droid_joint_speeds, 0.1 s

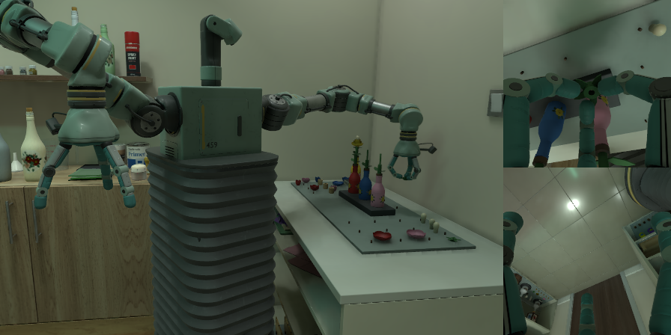R joints -17 125 11 110 -85 85 90, 388 -426 280, 0 0 -100, 0 100 0, 142, tips 0 -82 147, 71 41 147, -71 41 147. L joints 57 105 -73 80 -106 91 -66, 223 720 142, 0 0 -100, 97 -25 0, 21, tips 0 22 132, 14 -9 132, -14 -9 132. Torso joints 332. Base. Camera 1077 -559 451, -81 55 -19, 56 83 1

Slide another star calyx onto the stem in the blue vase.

[0.00, 0.00, 0.00, 0.00, 0.00, 0.00, 0.00, 0.00, 0.000, 0.000, 0.000, 0.000, 0.000, 0.000, 0.000, 0.000, 0.000, -0.04, 0.50, 0.21, 0.32, 0.11, 0.32, 0.26, 0.90, 0.000, -0.021, -0.010, -0.008, 0.010, -0.009, 0.008, 0.010, -0.009, 0.000, 0.000, 0.000, 0.00]
